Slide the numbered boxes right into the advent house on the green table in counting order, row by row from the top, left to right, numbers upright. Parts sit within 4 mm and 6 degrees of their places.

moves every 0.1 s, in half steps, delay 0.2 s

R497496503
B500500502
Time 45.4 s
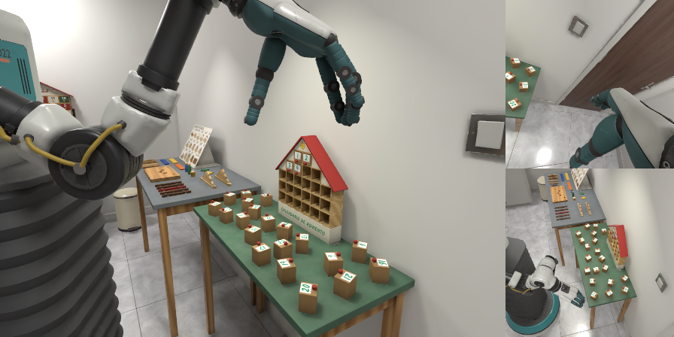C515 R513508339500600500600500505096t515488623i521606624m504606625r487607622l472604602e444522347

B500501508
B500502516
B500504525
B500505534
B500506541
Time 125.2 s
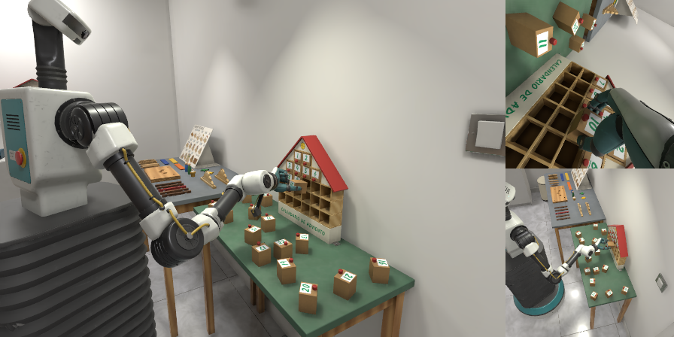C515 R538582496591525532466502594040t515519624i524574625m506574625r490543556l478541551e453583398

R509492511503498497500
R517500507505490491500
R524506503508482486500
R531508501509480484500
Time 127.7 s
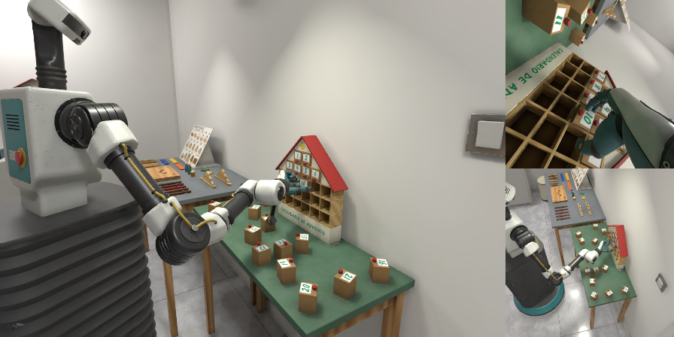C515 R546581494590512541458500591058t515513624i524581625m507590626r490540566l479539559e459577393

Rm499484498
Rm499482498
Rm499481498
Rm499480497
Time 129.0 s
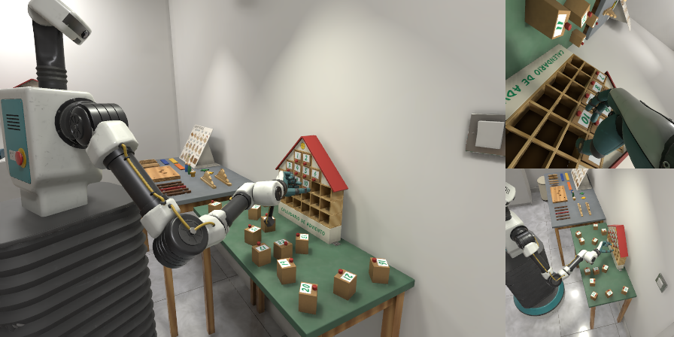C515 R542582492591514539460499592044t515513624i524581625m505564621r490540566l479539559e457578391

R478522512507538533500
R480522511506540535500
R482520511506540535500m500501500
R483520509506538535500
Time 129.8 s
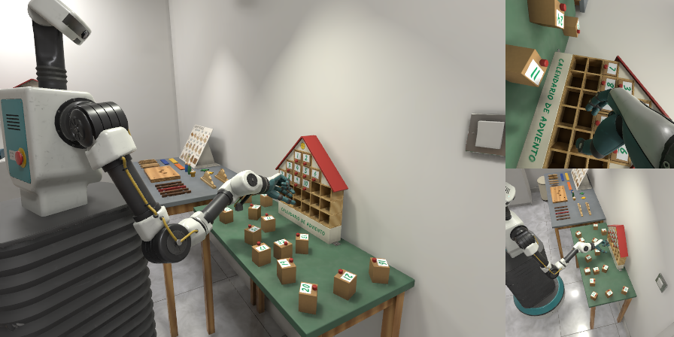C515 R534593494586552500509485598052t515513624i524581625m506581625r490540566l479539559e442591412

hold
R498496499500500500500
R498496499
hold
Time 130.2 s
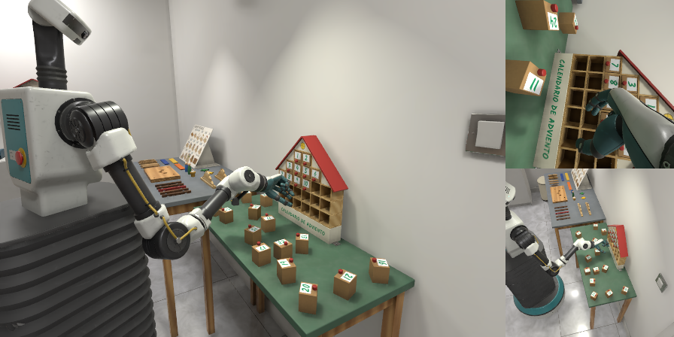C515 R533594494581558494518485597052t515513624i524581625m506581625r490540566l479539559e440592418

B498497501
B495492503
B491485505
B487478506
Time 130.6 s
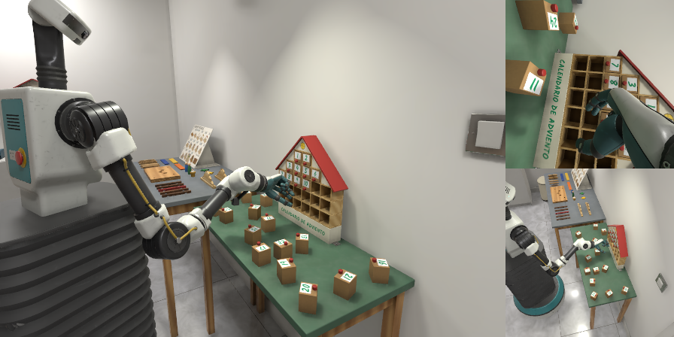C515 R533594494581558494517485597052t515513624i524581625m506581625r490540566l479539559e441592417

B483473507
B480468509
B478465510
B477461512
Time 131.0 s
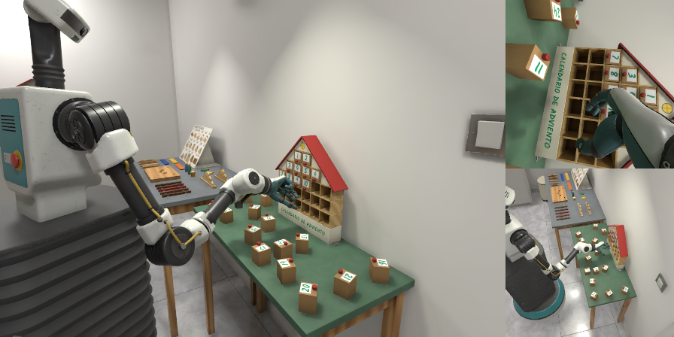C515 R537594487581558496516485598052t515513624i524581625m506581625r490540566l479539559e445592410

B475460512
B475459512
B475458512
B476459512
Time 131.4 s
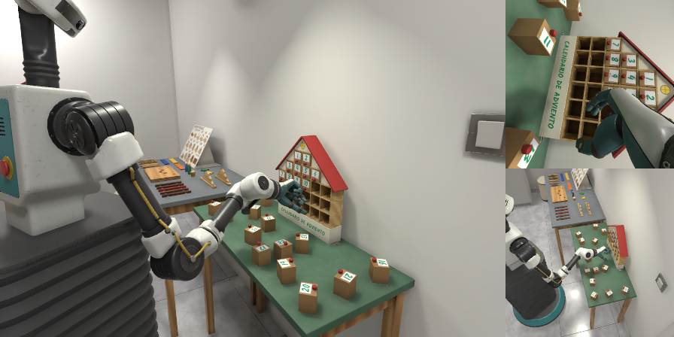C515 R543595476581558499512485598052t515513624i524581625m506581625r490540566l479539559e453592396

B476462511
R497496501 B478465510
B481469509
B484474508
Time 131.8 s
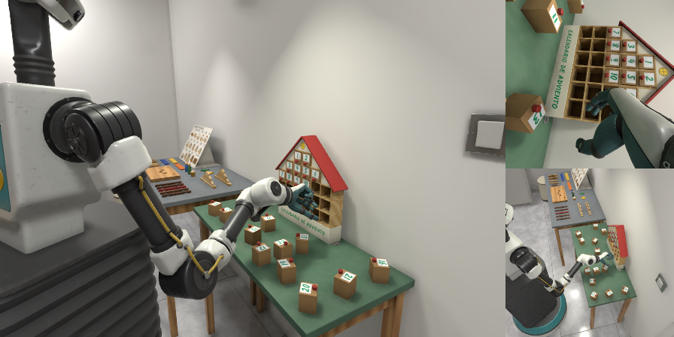C515 R549595463581558501509485598052t515513624i524581625m506581625r490540566l479539559e462592381

B487479507
B491485505
B495491502
hold
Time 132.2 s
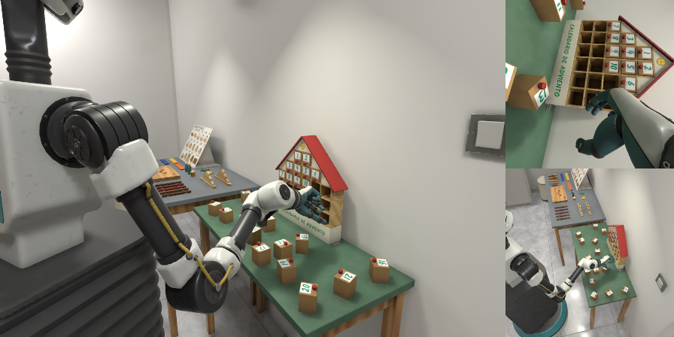C515 R553594457581558503507485599052t515513624i524581625m506581625r490540566l479539559e469592372

hold
hold
hold
hold
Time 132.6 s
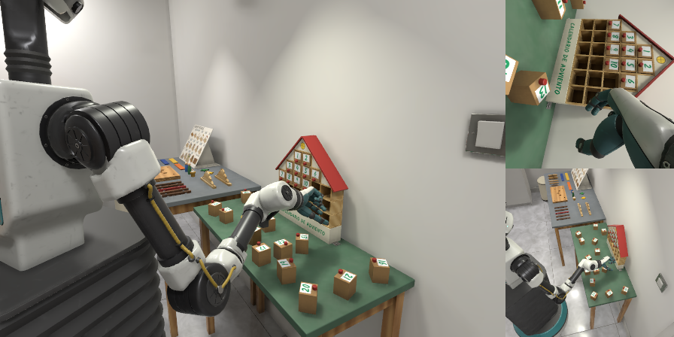C515 R554594456581558503507485599052t515513624i524581625m506581625r490540566l479539559e470592370

hold
hold
hold
R487496525504496506500
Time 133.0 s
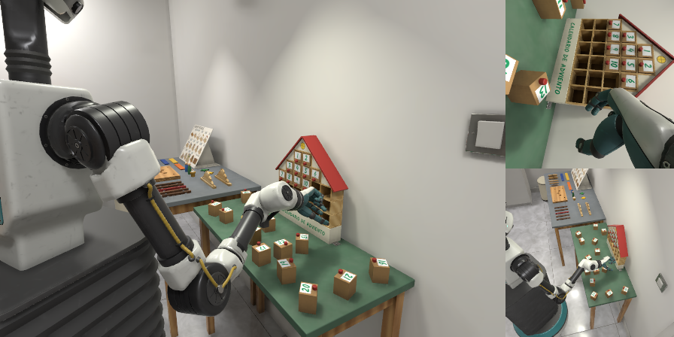C515 R554594456581558503507485599052t515513624i524581625m506581625r490540566l479539559e471592369

R478498552508492512500
R465498583511488520500
R457502597516486524500
R450502609525492528500
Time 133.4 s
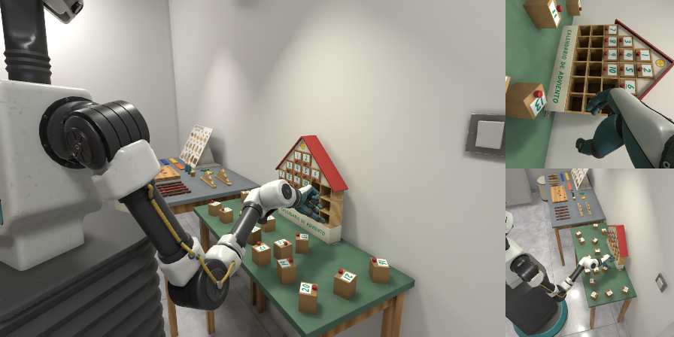C515 R552595462578562508504482598052t515513624i524581625m506581625r490540566l479539559e470592373

R448508608532502531500
R455510585535520530500
R470512557536534528500
R480512533537542526500
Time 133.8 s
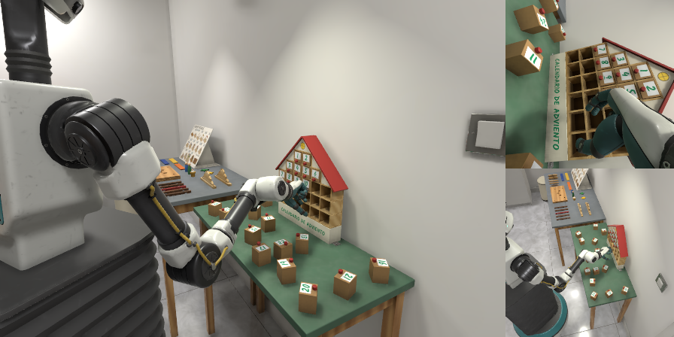C515 R542597483565573521507466594052t515513624i524581625m506581625r490540566l479539559e464591389

R484508522536542524500
R481504520532542527500
R477500523530542532500
R475496524522542540500
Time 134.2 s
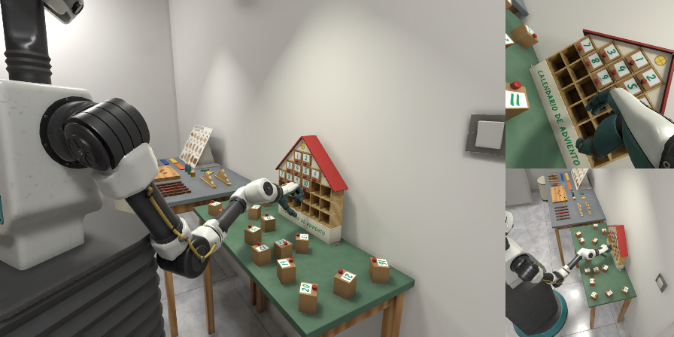C515 R538600490557579523538450578052t515513624i524581625m506581625r490540566l479539559e457590397

R471494522515540547500
R462492523508536553500
R453498524503530555500
R442506530500530556500
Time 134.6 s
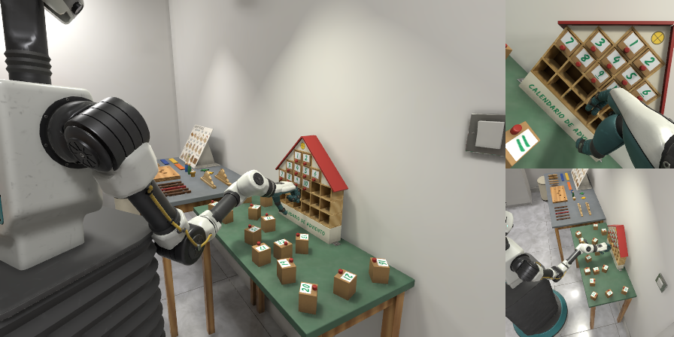C515 R533600495539590520570456556052t515513624i524581625m506581625r490540566l479539559e453586406

R434518533496528555500
R432530532494526550500
R442536523495520537500
R465524511496512520500
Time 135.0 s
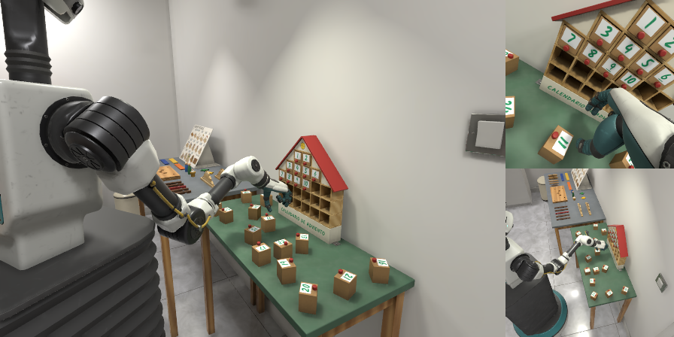C515 R520604501507599515591487540052t515513624i524581625m506581625r490540566l479539559e452579417

R483510504
R496496500
hold
hold
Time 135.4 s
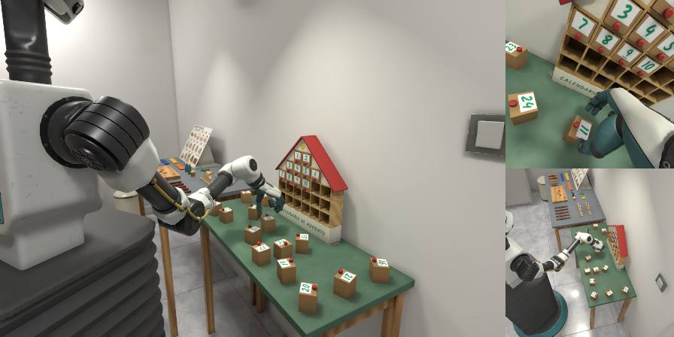C515 R514608503496599513594500533052t515513624i524581625m506581625r490540566l479539559e451575421

R496516498
R494536500
R494548498
R496542498t500505500i500495500m500495500
R496530498
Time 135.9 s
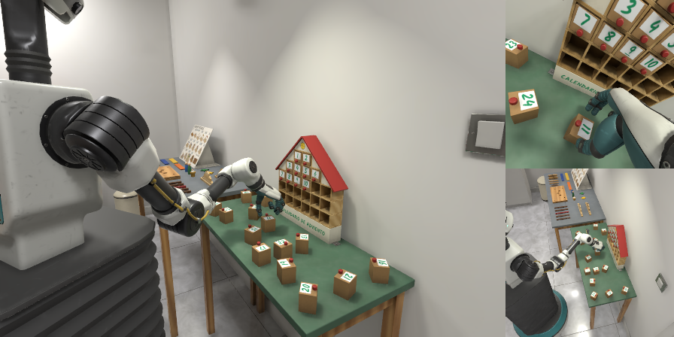C515 R514612503496599513594500533052t515513624i524581625m506581625r490540566l479539559e451576421

R496518498t500505500i500495500m500495500
R498506499t500504500i500495500m500495500
R498502499t500499500i500499500m500499500
Rt500506499i500498500m500498499r500500499
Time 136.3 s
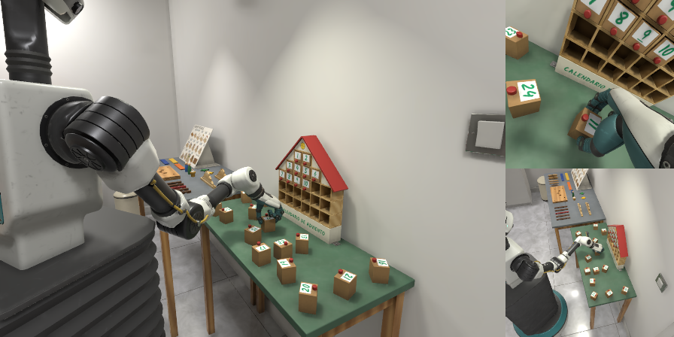C515 R513618503496599513594500533044t515517625i524577625m506576625r490540566l479539559e451577419

R498496499t501513497i499496499m500495498r500500497l500500498
R498484499t501518497i499493499m500492498l501500497
R500468500501500498500i499492499r500500497
R510442508498492484500t501516497i499491499m499491498r500500497l501501497
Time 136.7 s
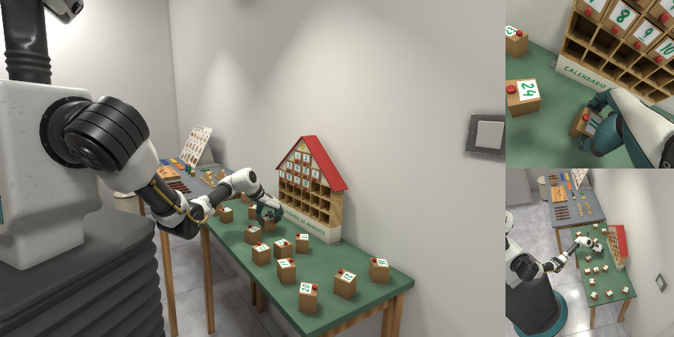C515 R513619503496599513594500533042t515518624i524576625m506575625r490540565l479539559e451577419

R521424517494484469500r500500497
R527416522490476457500t501516497r500500497l500500498
R530422521488470451500m500491498r500500497l500500498
R529434514488468451500
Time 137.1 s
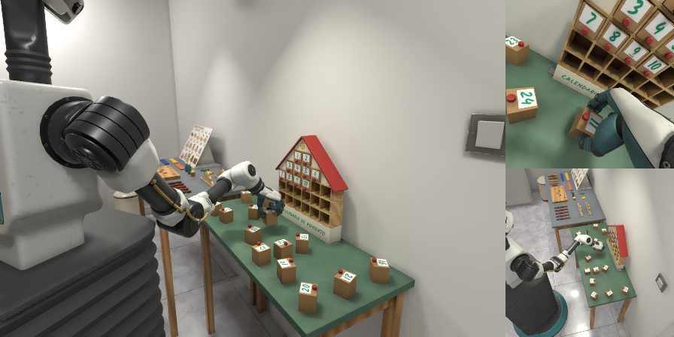C515 R516610504504599511592492538040t515519624i523575625m506575625r490540561l479540555e450576421

R525444508485464453500r500501498l500501498
R517458501484462456500
R513464495483460458500
R508470486482456464500t500517497r499501499l500501499
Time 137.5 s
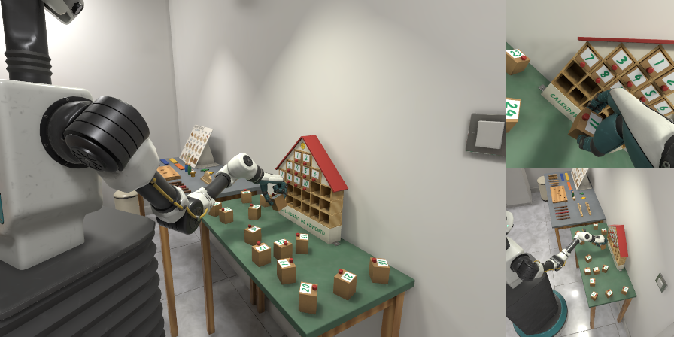C515 R523597507533594507576469557040t515519624i523575625m506574625r490540558l479540553e450575422

R507472479478454471500
R505472474474452474500
R502470475476452475500r500501499
R502472470477452473500
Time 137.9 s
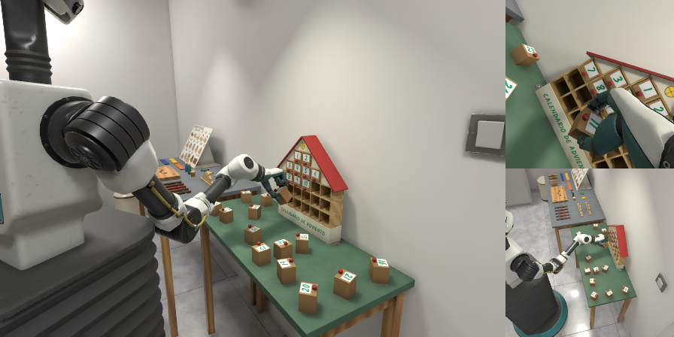C515 R526591505553585508547463580040t515519624i523575625m506574625r490541557l478541552e449579417

R505470467476454468500
R511476459474458463500
R516480452475462461500
R523488447477466456500
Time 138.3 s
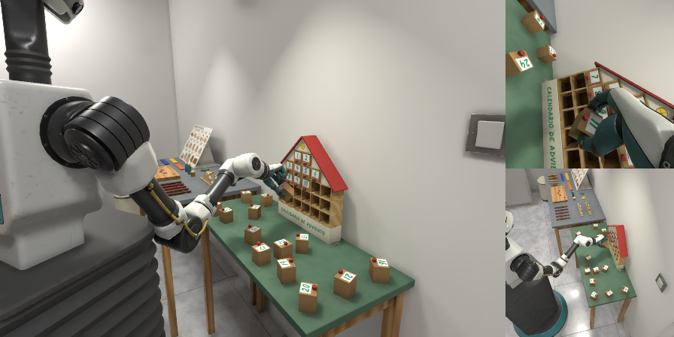C515 R528585499566574515509473596040t515519624i523575625m506574625r490542556l478541551e451584410

R530492445482468451500
R539498449488472447500
R545500454492476447500
R547502466494480452500
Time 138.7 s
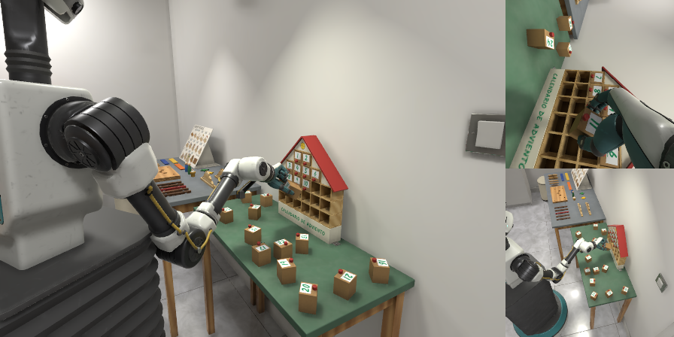C515 R533583491579557521484487598040t515519624i523575625m506574625r490542556l478541551e454588402

R542500478497486462500
R526498489497492477500
hold
hold
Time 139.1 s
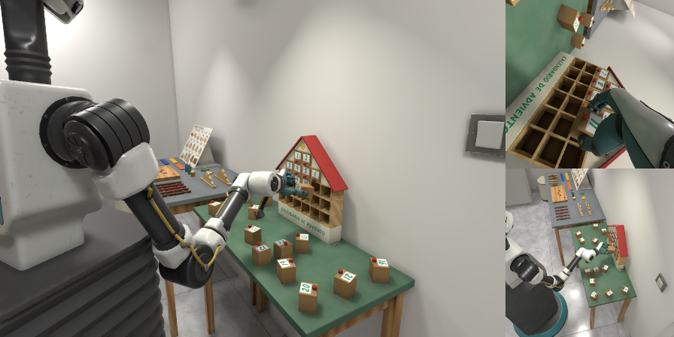C515 R542583484590531531468499595040t515519624i523575625m506574625r490542556l478541551e461592390

hold
R496494498498498499500
hold
R499494502499498497500
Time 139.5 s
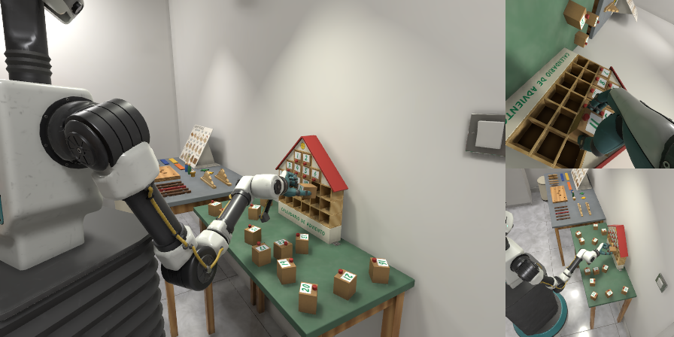C515 R544583484591528532466501594040t515519624i523575625m506574625r490542556l478541551e462592389

R502494505498498499500
R506492511
R510488513
R510490513501500498500
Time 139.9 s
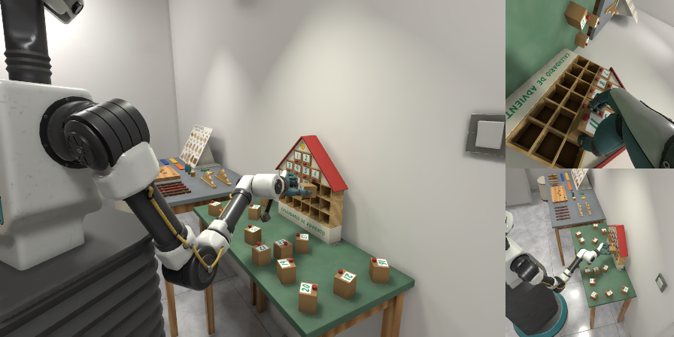C515 R544582485590528533465503594040t515519624i523575625m506574625r490542556l478541551e463591389

R511492511502498496500
R517498507506490492500
R523506503508482486500
R528510501510480482500
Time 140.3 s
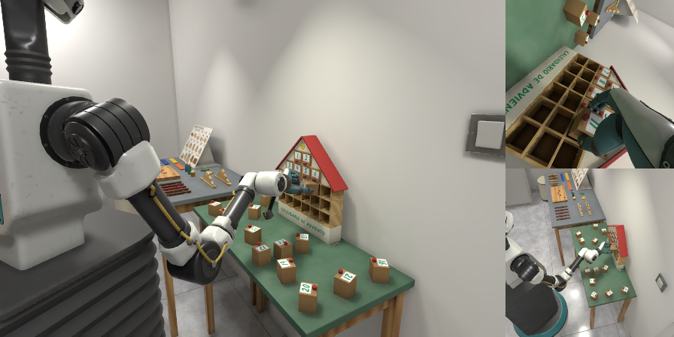C515 R546581487590527534464503593040t515519624i523575625m506574625r490542556l478541551e465590391

R527506503509482484500
R519502501
R506498500502494494500
hold
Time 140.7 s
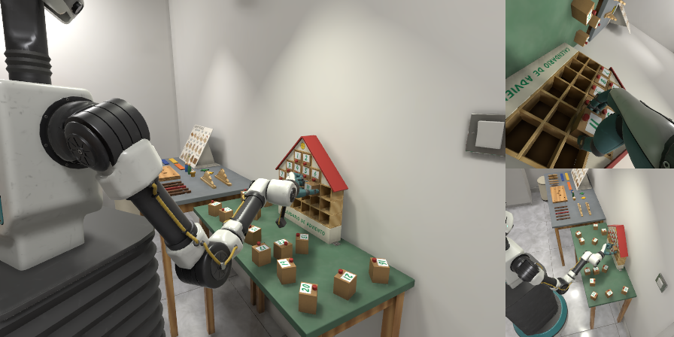C515 R551583488588516545454502589040t515519624i523574625m506574625r490542556l478541551e471589386

hold
hold
Rt500509498i500496499m500496499
R499498502t500499500i500499500m500499500
Rt500498500i500502500m500502500
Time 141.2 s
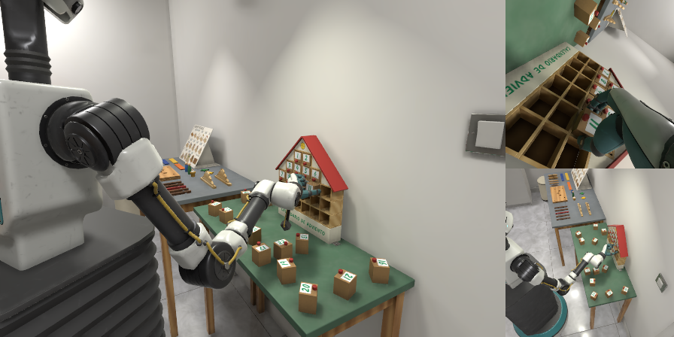C515 R552583488587513548452502588040t515519624i523574625m506574625r490542556l478541551e473589385

R496500500t500497500i500505500m500505500
R485500494t500496500i500507500m500507500r500499502l500499501
R473498487500502500500t500496500i500505500m500507501l500499504
R460496481501506498500t500498500i500502500r500499506l500499503
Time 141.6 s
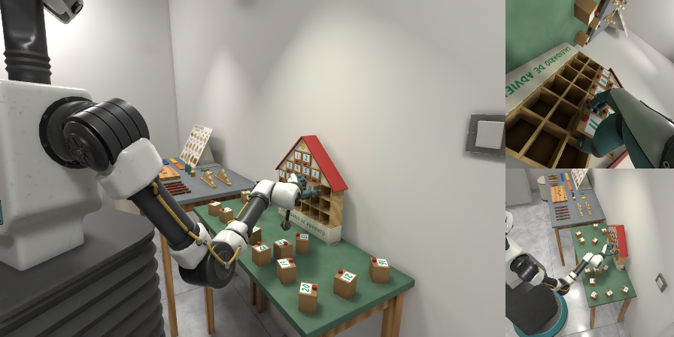C515 R552583488587513548452502588045t515515625i523576625m506575625r490542556l478541551e472589385

R458494476501510498500m500501500r500499504l501499505
R474488469500510500500m500499500l501499504
R500482465500510500500r500500502l501499504
R523484477r500500502l500500502
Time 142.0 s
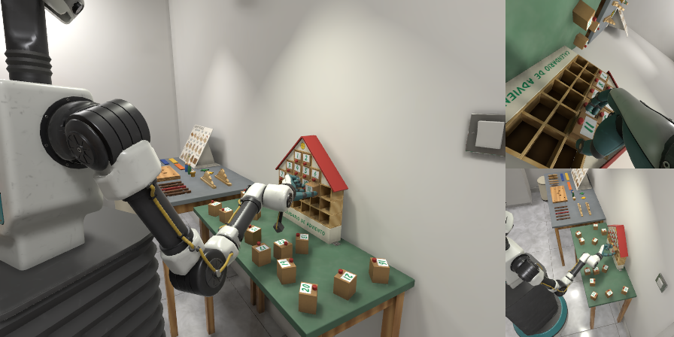C515 R546584485588513545455502589054t515512624i523581625m506582626r490540561l478540555e466592383

R535490495r500500502l500500502
R536492508r500500502
R529494512r500500502
R521496511
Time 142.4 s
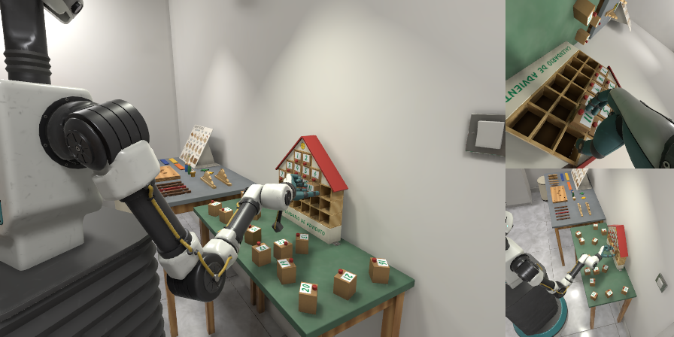C515 R550581481590513541459502591053t515512624i523581625m506581625r490540564l478539559e470591381

R514496508
hold
R504496502
Rm500502501
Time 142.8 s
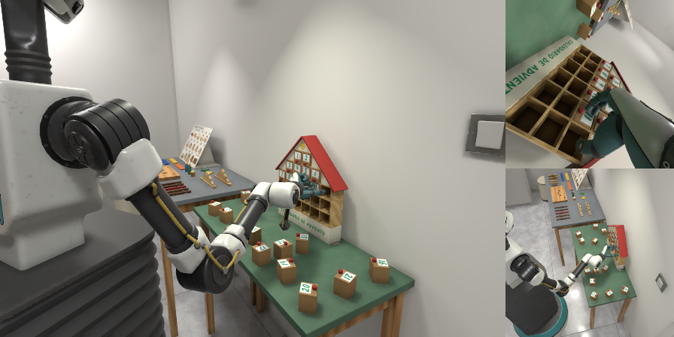C515 R554581483590513541458502591052t515512624i523581625m506579625r490540566l479539560e472590382

hold
Rm500503501
R498496499
R489496495
R476496490m500503502
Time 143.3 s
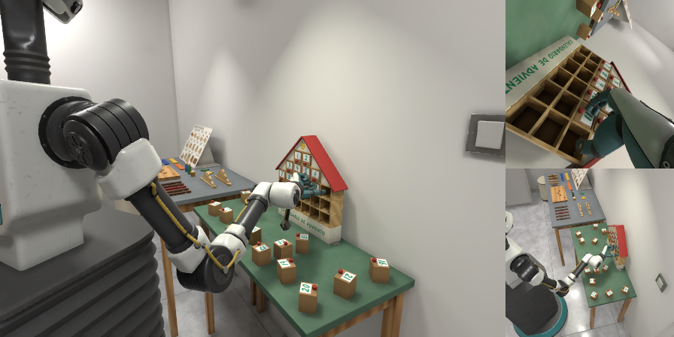C515 R554581483590513541458502591053t515512624i523581625m506579624r490540566l479539560e472590382

R462498486m500502501
R447502497498500506500m500499500
R431508521492496518500
R420516546485494531500
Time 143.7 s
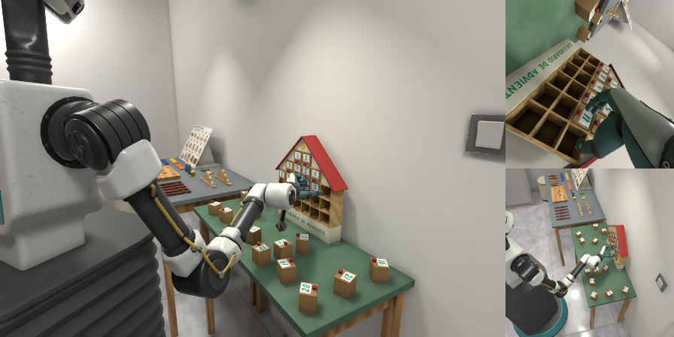C515 R550581481590513541458502591054t515512624i523581625m506583626r490540566l479539560e469591381

R414518564479492539500
R415522573476492542500
R416520575475490544500
R414522575474488546500
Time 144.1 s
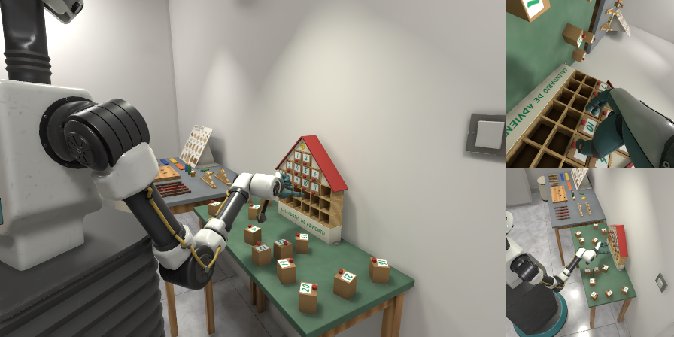C515 R533587492582539541454503589053t515512624i523581625m506581626r490540566l479539560e459591394

R414520575474488546500
R412520574474488546500
R412518574472490545500
R412518569472490545500
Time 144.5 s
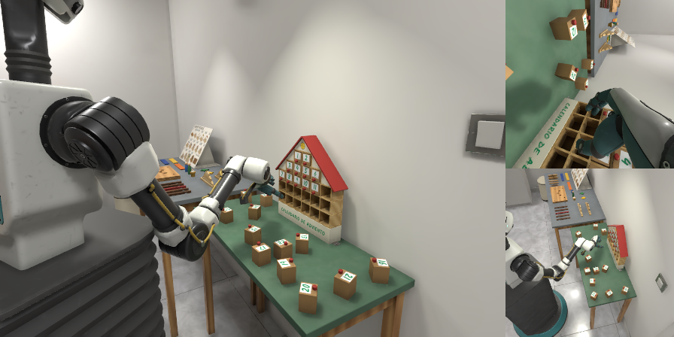C515 R518592505566565538447503585053t515512624i523581625m506581626r490540566l479539560e455585407

R409518566473490543500
R406520563472490545500
R402520558472490545500
R402522548471492544500
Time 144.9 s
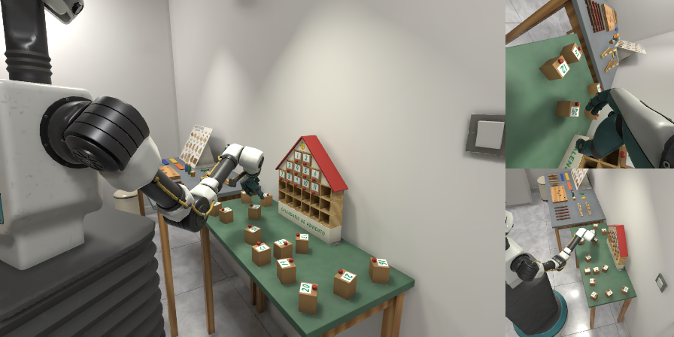C515 R500598518540587528441502581053t515512624i523581625m506581626r490540566l479539560e454573422

R395528534471492544500
R406532512473496539500
R424534494477498529500
R450526485483500519500
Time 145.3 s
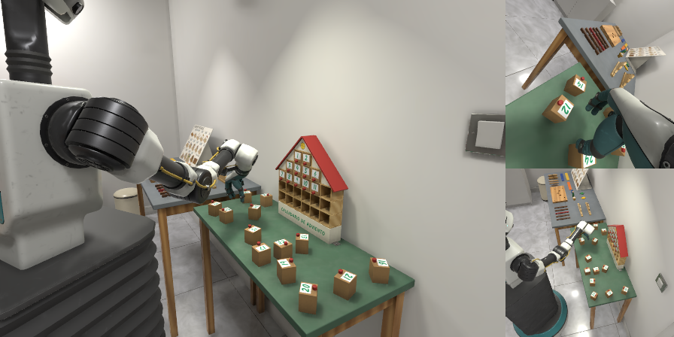C515 R480604526511599510437500577053t515512624i523581625m506581626r490540566l479539560e455558434

R476512490
hold
hold
R499496497
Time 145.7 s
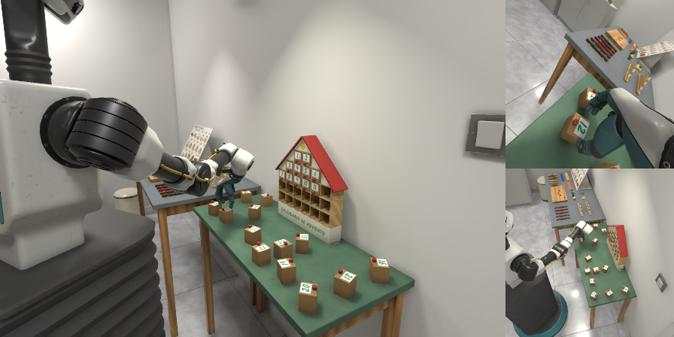C515 R471608525500600500436500577053t515512624i523581625m506581626r490540566l479539560e455554436

hold
hold
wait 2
R494516498
R494536498
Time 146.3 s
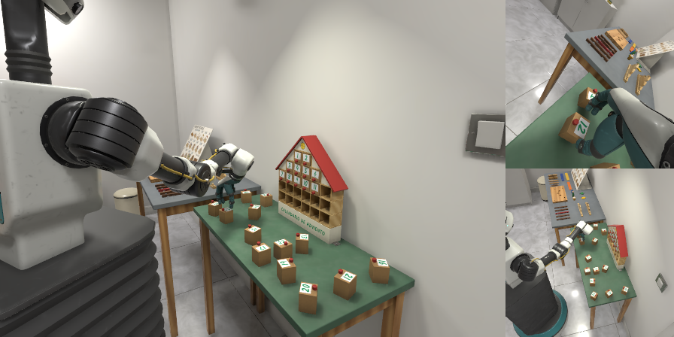C515 R471608524500600501436500577053t515512624i523581625m506581626r490540566l479539560e455555436

R493548495
R497542497t500505500i500495500m500494500
R497530497
R498516499t500505500i500495500m500494500
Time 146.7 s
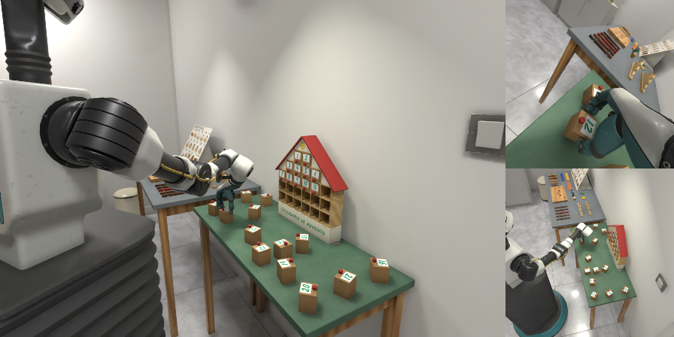C515 R470615524500600500437500577053t515513624i523581625m506581626r490540566l479539560e455554436

R498506499t500504500i500495500m500494500
Rt500499500i500495500m500499500
Rt500501500i500499500m500499499
R497496497t501508499i500498500m500496499r500500499l500500499
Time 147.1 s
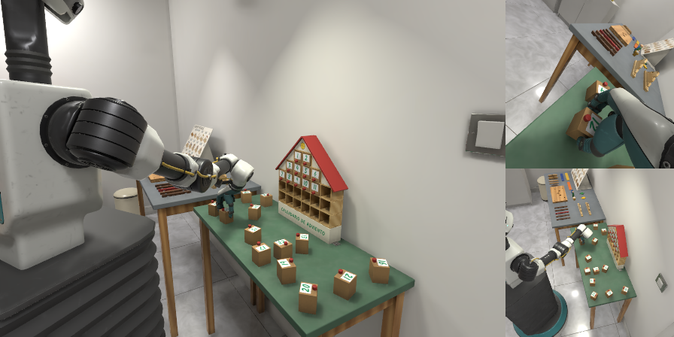C515 R470619524500600501436500577043t515516625i524575625m506574626r490540566l479539560e456552437

R497484497t501516498i500496499m500493498r500500497l501500497
R501470498501500498500t501519497i499493499m500491498
R515454500510500491500i499492498r500500497
R534448497518500484500t501518496i499490498m499489497r500500497l501500497
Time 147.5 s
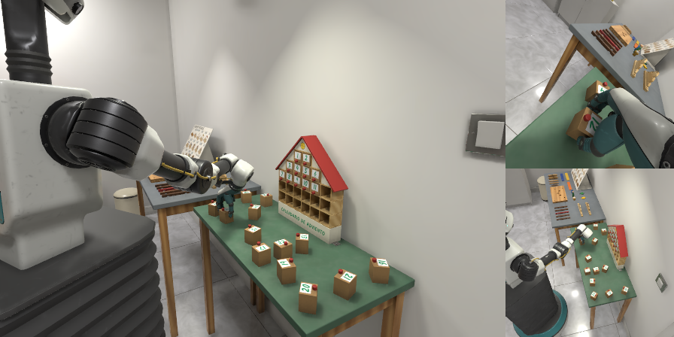C515 R471618524500600501437500577041t515518624i524574625m506574626r490540564l479539558e456553437

R550442491525502478500
R562440481529504473500r500500497
R566440472532504470500m500490497r500501497l500500498
R576444458537506464500
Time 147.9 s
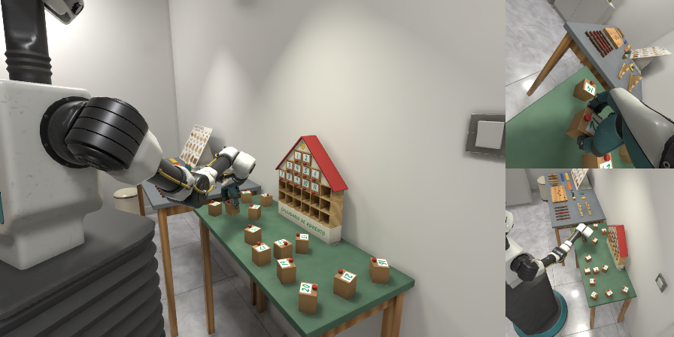C515 R478608524511599513437497578040t515518624i524574625m506573625r490540561l479539555e454561432

R585446447541510459500r500501498l500500498
R594458436543514455500
R599470431541516454500
R601482430536516456500r499501499l500501499
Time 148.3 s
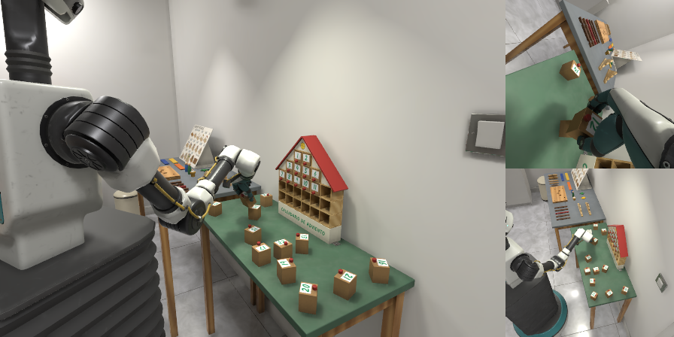C515 R495598516535587535440492579040t515518624i524573625m506573625r491541558l479539553e452575421

R602488428531518457500
R598488426527520457500
R593488424522524457500r500501499l500501499
R589484418519526456500
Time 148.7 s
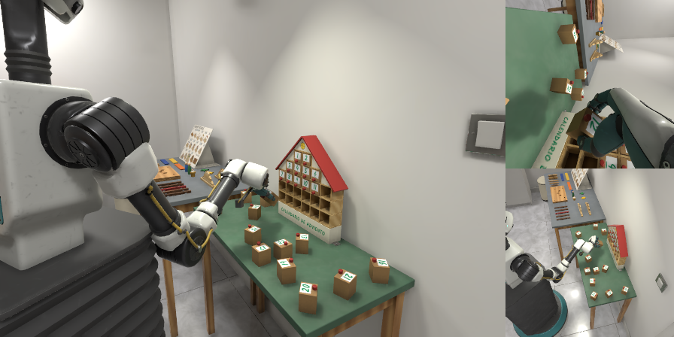C515 R519593501565559548447490584040t515518624i524573625m506573625r490541557l479540552e455589400

R582480413515526454500
R577474409511524455500
R575468410507520457500
R569466423502516464500
